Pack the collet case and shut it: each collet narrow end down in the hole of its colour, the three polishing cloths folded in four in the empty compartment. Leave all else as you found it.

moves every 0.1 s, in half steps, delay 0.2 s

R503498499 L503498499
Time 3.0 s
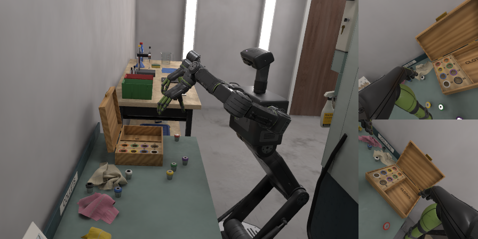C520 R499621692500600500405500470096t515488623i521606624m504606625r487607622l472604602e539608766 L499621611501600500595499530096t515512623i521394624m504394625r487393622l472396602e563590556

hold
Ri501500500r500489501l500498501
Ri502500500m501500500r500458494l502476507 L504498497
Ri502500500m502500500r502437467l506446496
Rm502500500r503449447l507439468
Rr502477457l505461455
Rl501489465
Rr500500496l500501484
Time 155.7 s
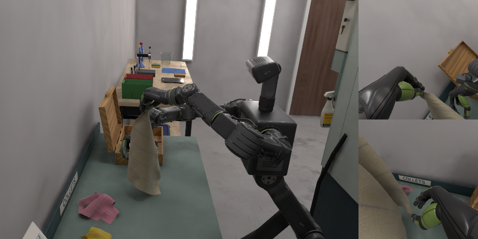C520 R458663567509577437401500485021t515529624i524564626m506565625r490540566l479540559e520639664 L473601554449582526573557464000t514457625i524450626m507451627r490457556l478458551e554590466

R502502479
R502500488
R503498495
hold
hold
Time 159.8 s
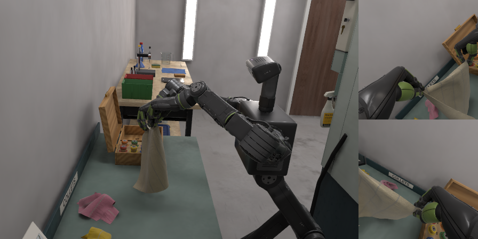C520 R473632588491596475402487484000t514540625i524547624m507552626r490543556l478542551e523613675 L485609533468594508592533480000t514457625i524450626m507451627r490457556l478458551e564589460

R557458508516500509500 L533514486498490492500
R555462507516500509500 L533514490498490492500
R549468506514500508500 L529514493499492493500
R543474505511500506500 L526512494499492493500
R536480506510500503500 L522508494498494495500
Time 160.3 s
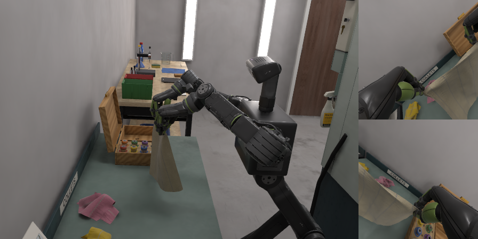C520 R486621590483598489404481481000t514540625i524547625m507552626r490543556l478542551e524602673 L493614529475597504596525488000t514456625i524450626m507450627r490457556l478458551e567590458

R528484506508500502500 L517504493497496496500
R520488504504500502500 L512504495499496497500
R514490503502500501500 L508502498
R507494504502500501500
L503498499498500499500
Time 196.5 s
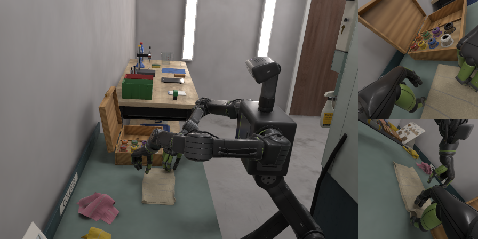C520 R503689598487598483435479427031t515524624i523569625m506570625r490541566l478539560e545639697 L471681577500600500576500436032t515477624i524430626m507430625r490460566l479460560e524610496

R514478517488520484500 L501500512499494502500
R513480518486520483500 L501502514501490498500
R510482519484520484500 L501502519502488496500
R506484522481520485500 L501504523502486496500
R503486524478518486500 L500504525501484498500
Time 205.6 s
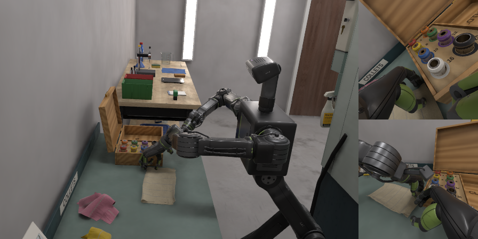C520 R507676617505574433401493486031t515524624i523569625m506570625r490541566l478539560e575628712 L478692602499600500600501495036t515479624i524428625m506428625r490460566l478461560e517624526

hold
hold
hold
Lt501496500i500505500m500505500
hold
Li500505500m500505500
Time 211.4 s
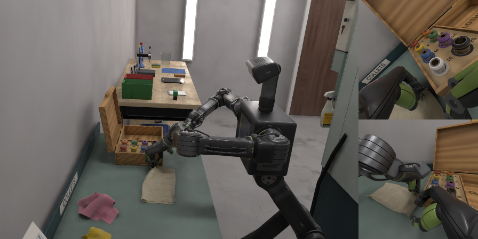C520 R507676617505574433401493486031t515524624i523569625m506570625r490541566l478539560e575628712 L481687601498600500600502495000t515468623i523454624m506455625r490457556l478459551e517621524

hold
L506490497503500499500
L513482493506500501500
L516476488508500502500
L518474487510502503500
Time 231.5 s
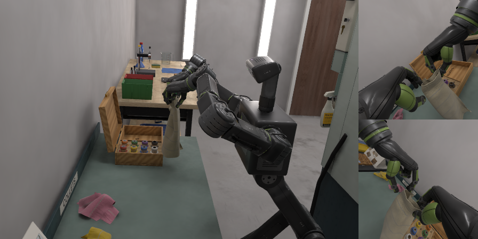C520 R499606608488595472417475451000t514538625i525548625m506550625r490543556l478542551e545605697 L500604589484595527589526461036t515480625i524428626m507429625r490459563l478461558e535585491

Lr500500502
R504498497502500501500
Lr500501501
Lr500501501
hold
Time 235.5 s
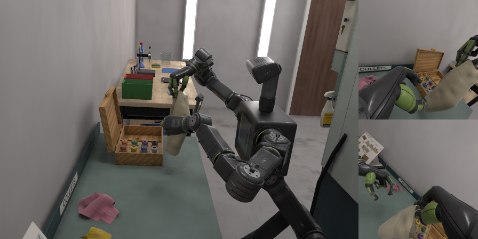C520 R502599601487597479411479460000t514538625i525548625m506550625r490543556l478542551e539594688 L504622567508556583599505487041t515481625i524425625m506425625r490460566l478461559e556618457

hold
hold
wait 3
R496506500 L502498492
R489514499 L503498481497500501500
R485520499 L505498473495500502500
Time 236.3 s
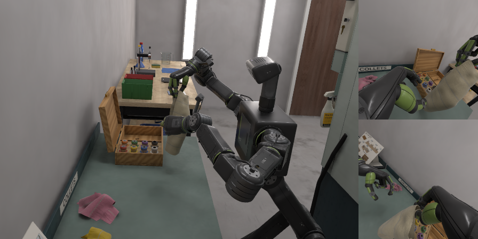C520 R502599601487597479411479460000t514538625i525548625m506550625r490543556l478542551e539594688 L504622567508556583599505487041t515481625i524425625m506425625r490460566l478461559e556619457

R480524498 L505496469493500501500
R476530498 L507496463492500502500
R473534499 L508496456492500502500
R474538497 L510500453492500502500
R475542496 L508502452490500501500
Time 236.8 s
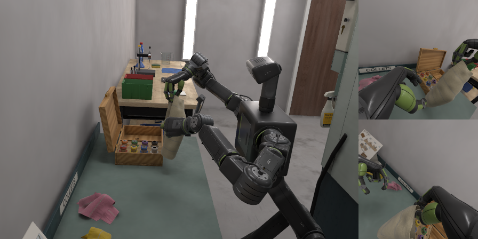C520 R496606601487597479411479460000t514538625i525548625m506550625r490543556l478542551e538599689 L504622558507560579599506487041t515481625i524425625m506425625r490460566l478461559e564618453

R481544492 L508506452487500502500
R486542488 L508510452486498504500
R490542485 L509514450486498504500
R493540480 L509516455488498505500
R495538472 L509518459489500503500
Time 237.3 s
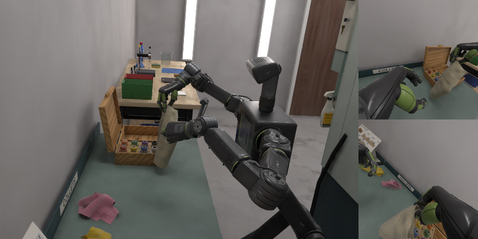C520 R490618598487597479411479460000t514538625i525548625m506550625r490543556l478542551e535605688 L506625544504568573599507488041t515481625i524426625m506425625r490460566l478461559e575619449

R495534463 L509520462489500503500
R494530460e477498471 L507522465491500504500
R495530459 L506522467493500505500
R497528460 L506524467491498504500
R497530460 L508526468491498504500
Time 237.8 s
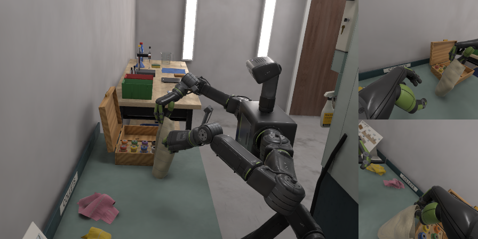C520 R488629589487597479411479460000t514538625i525548625m506550625r490543556l478542551e529606682 L507631533501575566599510487041t515481625i524426625m506425625r490460566l478461559e585620446

R496532461500500500500 L508524473491500504500
R497532464500498500500 L506524476492502502500
R497534464500496500500 L505526478492502502500
R497534464500494500500 L507528479491500504500
R497532464 L507528479491500504500
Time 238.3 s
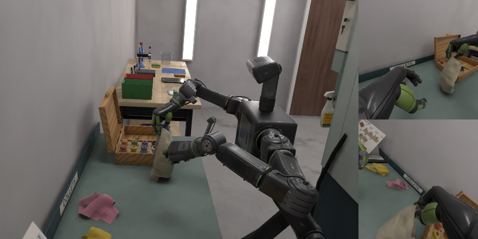C520 R486638578488597479411480459000t514538625i525548625m506550625r490543556l478542551e523610673 L508638524499580560598512486041t515481625i524426625m506425625r490460566l478461559e593620446

R497534464499496502500 L507528479491502504500
R498534462499496502500 L507528479491502504500
R496534461500496500500 L507528483491500504500
R497534464500494500500 L506526485492500502500
R497534464499492502500 L505526487492502502500
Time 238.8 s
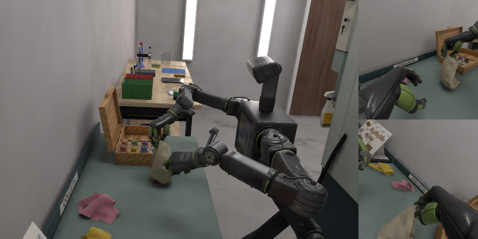C520 R485648567488597479413480455000t514538625i525548625m506550625r490543556l478542551e518614664 L510647517496584553598515484041t515481625i524426625m506425625r490460566l478461559e599620446

R497534464499492502500 L504526488492502502500
R497534464500492500500 L505526491492502502500
R497532464500492500500 L505524491492502502500
R498534465500492500500 L505526491492502502500
R498532467499494502500 L502524492492502502500
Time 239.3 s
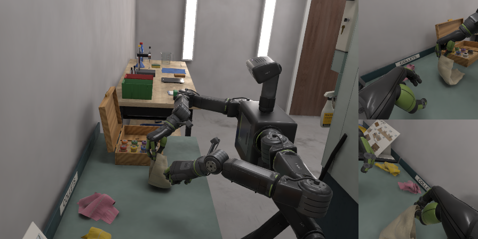C520 R484657557490597478416480450000t514538625i525548625m506550625r490543556l478542551e515619658 L510654514495588548597516482041t515481625i524426625m506425625r490460566l478461559e601620446

R498528470497494501500 L504520493495502502500
R498522474498494499500 L503518495495500502500
R498520478500496500500 L503516495495500502500
R500516484 L504512497
R501510489499498502500 L503508499497500501500
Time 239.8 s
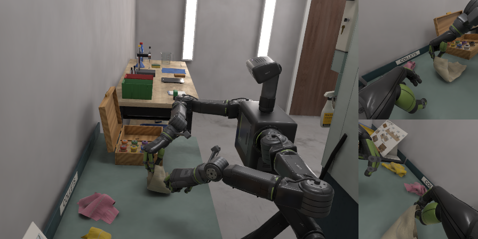C520 R482666547492597477420480444000t514538625i525548625m506550625r490543556l478542551e513625649 L511662511494591542596516479041t515481625i524426625m506425625r490460566l478461559e602620446

R500502496
R502498501500498500500
hold
hold
R502498501 L502498501
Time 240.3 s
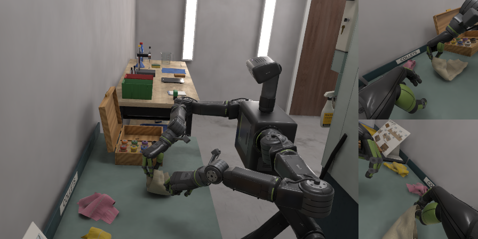C520 R482668545491597477421479443000t514538625i525548625m506550625r490543556l478542551e513626648 L511663510493591541596516479041t515481625i524426625m506425625r490460566l478461559e602620446

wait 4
R500504496500498500500 L502496501
R499510488500496500500 L502496496500498500500
R498516483500492500500 L501498494500496500500
R495518479500490500500 L501498494500496500500
R495522475498490499500 L502498492500496500500
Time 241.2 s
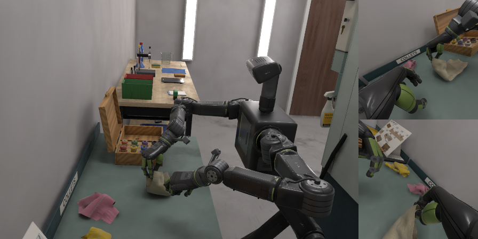C520 R482670542492597477422480441000t514538625i525548625m506550625r490543556l478542551e512627645 L511663509493591541597516480041t515481625i524426625m506425625r490460566l478461559e603620446

R496526470497490501500 L502498492500494500500
R495528468499488502500 L502498492500494500500
R495528468500488500500 L503496490500494500500
R495528468500488500500 L503496486499492502500e512504499
R497526469501488503500 L501498485499492502500
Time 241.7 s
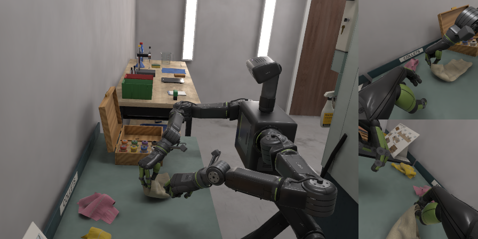C520 R480678534495597476429480433000t514538625i525548625m506550625r490543556l478542551e512631638 L511663506491591540598516485041t515481625i524426625m506425625r490460566l478461559e605619446

R497524469501488503500 L502498483500492500500
R497520471501490503500 L503498481500492500500
R496518478501492503500 L502498483500492500500
R498514483501492503500 L502498488500494500500
R499510488501494503500 L502498492498496499500
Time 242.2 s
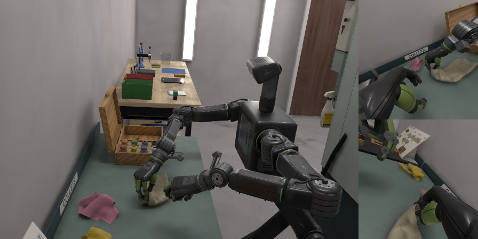C520 R479685525496597477437480425000t514538625i525548625m506550625r490543556l478542551e512633629 L511663501488591540598517492041t515481625i524426625m506425625r490460566l478461559e609619446

R499506493501496503500 L503496495498496499500
R500502496
hold
L501498503
hold
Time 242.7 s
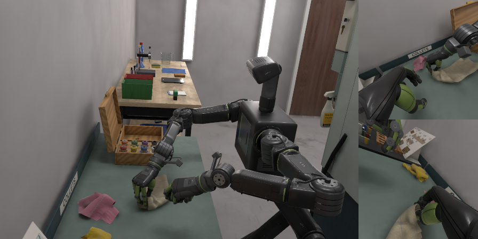C520 R478688522495597478440479423000t514538625i525548625m506550625r490543556l478542551e513634626 L511663499487591539599516496041t515481625i524426625m506425625r490460566l478461559e610619447

hold
hold
L503498504
R503496504
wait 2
R501498503
hold
Rt505530486i494487494m499487492l500500501 Lt500496500i500502500m500502500
Rt503514494i498499499m500499497r500498503 Lt501486497i499507499m500506498r500500498l501500499
Rt501495499i498513501m500512500r500499505l501499504 Lt500495499i500503499m500502499r500500501l501500500
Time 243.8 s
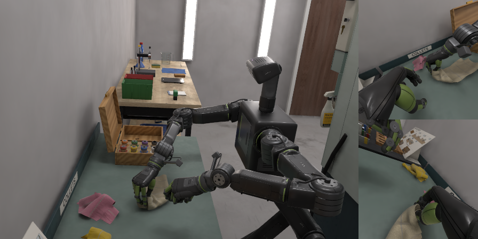C520 R478688522495597478440479423000t514538625i525548625m506550625r490543556l478542551e513634627 L511663499487591539599516496040t515481625i524426625m506425625r490460566l478461559e610619447

Rt500488500i498518501m500515500r500498506l501498505 Lt501485496i499508498m500507498r500500498l500500499
Rt500484500i499517500m500516500 Lt500500501i500501500m500501500r500500501l500500501
Rt500490501i499511500m500509500r500500502 Lt501492499i500505500m500504500r500500498l500500498
Rt500497500i499504499m500503500r500500502l500500502 Lt499510502i501496501m500497502r500500501l500500501
Rr500500502 Lr500500501
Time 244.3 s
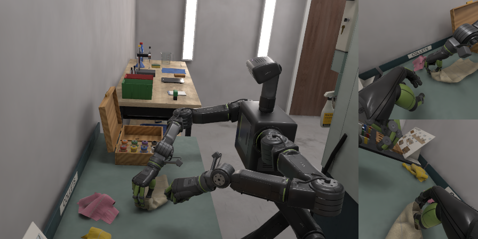C520 R478688523495597478440479423024t515527624i524566626m506567625r490541562l479540556e513634627 L511663499487591539599516496021t516468623i523433624m506432624r490460565l479461559e610619447

Ri500499500r500500502l500500502
Rr500500502
R502494501t500501500i500502500l501499502
R501486503501500498500t501506499i500499499m500498499l501499500 L502496505
R497476501t501510498i500497499m500496499r500500497l500500498
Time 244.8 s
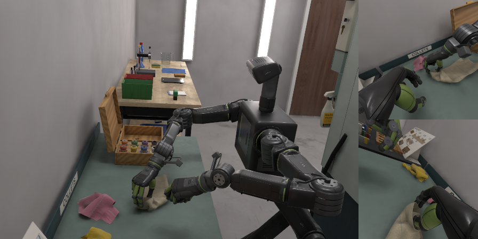C520 R478688523495597478440479423026t515526624i523567625m506568625r490541565l478540558e513634627 L511663499487591539599516496032t515477624i524430625m506429625r490460566l478461560e610619447

R495466502503500499500m500496499l501500497 L499496506500502500500
R495456504503500499500 L498496508
R494448511502500496500t499492502i500502501m500503501r500500502l500500502 L497494510499504502500
R497446526498506495500r500500502l500500502 L495494518
R503450549495514493500r500500502 L493494530497506501500
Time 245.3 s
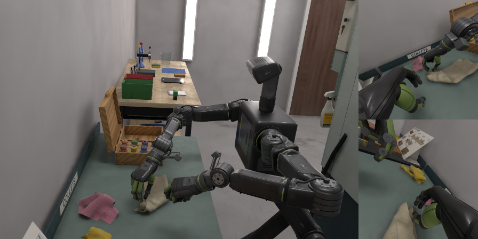C520 R477680523497598479440482422014t516536622i523565624m506564624r490541563l479539557e512628627 L510663500487591539599516495032t515477624i524429625m506429625r490460566l478461560e609619446

R509454567492518489500r500500502l500500501 L491494538496508500500
R509456575492518489500 L490492540496508500500
R511456576492518489500r500500501 L491492538495508502500
R512456575492520489500 L491494538495508502500
R514458576493520487500 L491496538495508502500
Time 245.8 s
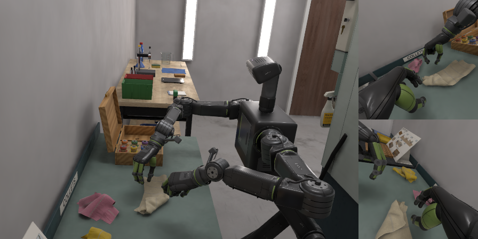C520 R477667538502597474428483433025t515527625i523567625m506567625r490541566l479539559e512622645 L507662508489592537598516487032t515477624i524429625m506429625r490460566l478461560e600621446

R514462578492520486500 L490496540496508503500
R513468582491518488500 L487498550495510502500
R513472585490516490500 L483504566492512502500
R514478587488514489500 L481508574491514504500
R515484586487514491500 L481510574491516504500e417512519
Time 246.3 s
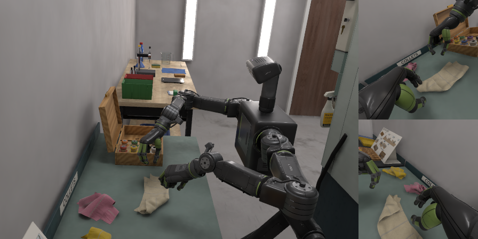C520 R481657559506594465415487449026t515527625i523567625m506567625r490541566l478539559e518620666 L504662519491594533596517478032t515477624i524429625m506429625r490460566l478461560e585624446

R515486586487514491500 L479510573491516504500e418506521
R516484584488514489500 L479512573491516504500e417508528
R516484584488514489500 L481512574491514504500e418518533
R517486586487514491500 L481512574491514504500e420518539
R515486586489514492500 L479514573491516504500e424516543
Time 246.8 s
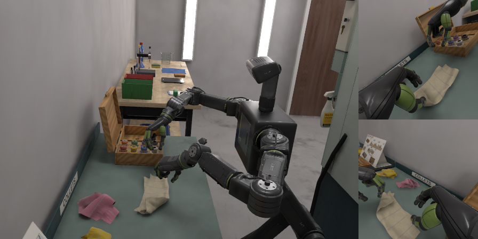C520 R484652582509588453408490463026t515527625i523567625m506567625r490541566l478539559e532621688 L498665539492596526591518463032t515477624i524429625m506429625r490460566l478461560e563627453

R513488580489514492500 L478518574491516504500e427514547
R512492575489512492500 L476522573493516505500e431514551
R511494567488510493500 L474524573493516505500
R511492560489508494500 L476524569495516504500
R510496553491506495500 L480524562495514504500
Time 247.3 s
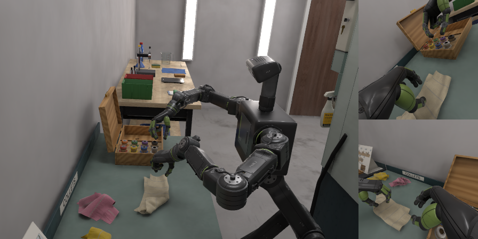C520 R488650603509581442403493476026t515527625i523567625m506567625r490541566l478539559e551622703 L492671559492598519584518448032t515477624i524429625m506429625r490460566l478461560e543631467

R508496543491506495500 L482518550495512504500
R506496535493504496500 L485516540496510503500
R505496528495504497500 L488512530498508504500
R505496521496504498500 L492508523498506504500
R503498511 L497504514499504502500
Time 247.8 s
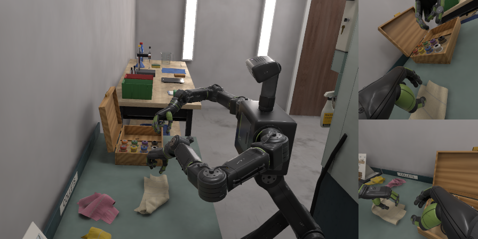C520 R490649616508575435402496482026t515527625i523567625m506567625r490541566l478539559e562622708 L486677574491598516576517438032t515477624i524429625m506429625r490460566l478461560e534634479

R503498504 L500500504
hold
R502498496500500500500
hold
hold
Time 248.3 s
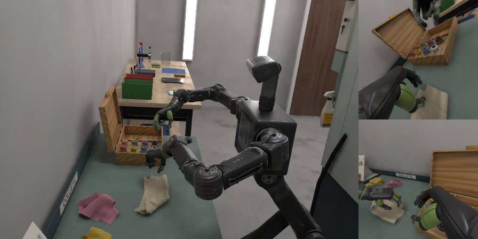C520 R490649619508575434401496484026t515527625i523567625m506567625r490541566l478539559e564622709 L485678577490598515574517435032t515477624i524429625m506429625r490460566l478461560e533635480

hold
R503498495 L503498495
L501498494
hold
hold
hold
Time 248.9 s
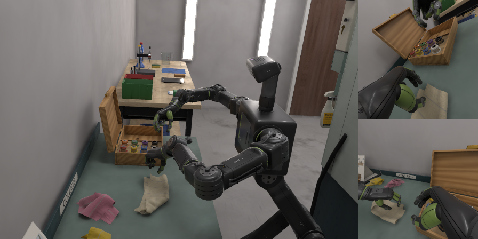C520 R490649618508575434401496484026t515527625i523567625m506567625r490541566l478539559e564622709 L485678576490598516574517436032t515477624i524429625m506429625r490460566l478461560e533635480

L500504504498496499500t500504500i500496500m500496500
L496510512495492497500
L492516519493488496500
L490518522491486495500
L491522525489486494500
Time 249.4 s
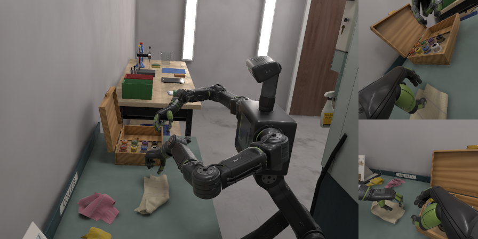C520 R490649618508575434401496484026t515527625i523567625m506567625r490541566l478539559e564622709 L484680578491599513577515438039t515480624i524426625m507426625r490460566l478461560e531635482

L492522523489486494500
L493524517493488496500
L496526512496492498500
L498524504498496499500
L500520500
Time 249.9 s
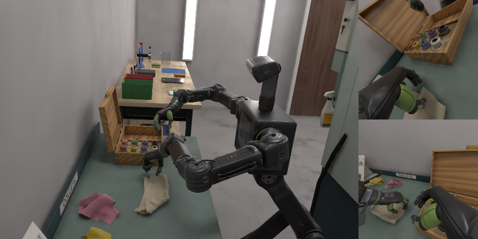C520 R490649618508575434401496484026t515527625i523567625m506567625r490541566l478539559e564622709 L481688584495600503585506448040t515481624i524426625m507425625r490460566l478461560e525638495

L503514499
L503510499
hold
hold
hold
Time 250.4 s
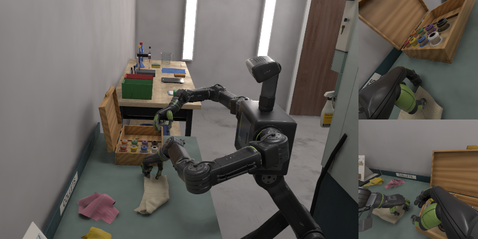C520 R490649618508575434401496484026t515527625i523567625m506567625r490541566l478539559e563622709 L481691584495600503585505448040t514481624i524426625m507425625r490460566l478461560e525640496

Lt501495501i500504501m500505500
hold
L504502497t501495500i500505500m500505500
Lt500494500i500507500m500505500
L502502496t500495500i500507500m500505500
Lt500496500i500506500m500505500
